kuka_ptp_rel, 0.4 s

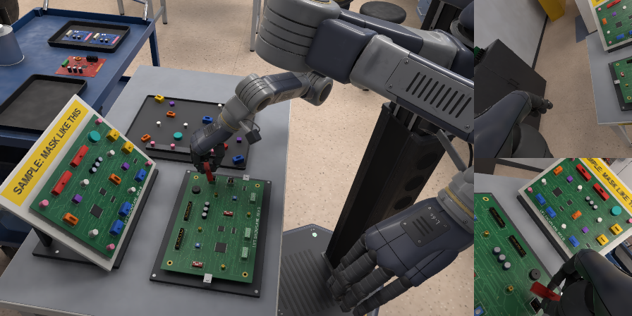R joints 17 2 -46 107 -19 -78 34, 430 -82 74, 0 0 -100, 100 -9 0, 3, tips 15 33 125, 16 59 126, 6 44 72, -10 41 64, -21 40 58. L joints -11 104 84 127 -72 -102 -114, 328 382 308, 0 0 -100, -100 0 0, 96, tips 15 12 123, 21 -106 124, 4 -106 125, -13 -107 122, -28 -104 102. Torso joints 708. Base. Camera 596 540 751, -26 -66 -70, -94 33 4

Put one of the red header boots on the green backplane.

R: PTP_REL {A1 -23.06, A2 27.07, A3 -0.04, A4 -25.05, A5 6.09, A6 -11.87, A7 33.41}
R: GRIP(1.1)
L: PTP_REL {A1 0.24, A2 0.08, A3 -0.05, A4 0.11, A5 -0.12, A6 -0.20, A7 -0.31}
